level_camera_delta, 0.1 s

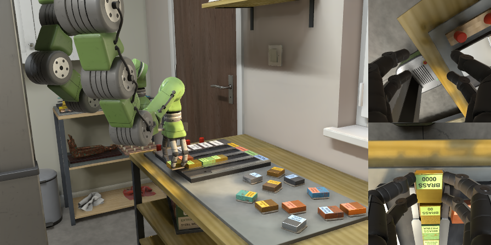R -51 437 1276, 0 100 0, -42 0 91, 34, tips 19 -26 146, 18 25 146, -18 25 146, -18 -26 146. L -194 385 1513, 0 100 0, 99 0 -14, 58, tips 18 38 147, 18 -37 147, -18 -37 147, -18 36 147. Base. Camera 498, -1 23 97, 100 4 0

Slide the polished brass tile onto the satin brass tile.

R500503500500500500485t500516494i500476492m500476491r500524491 L500500500500500500501t500500500i500500500m500500500r500500500 B500500500
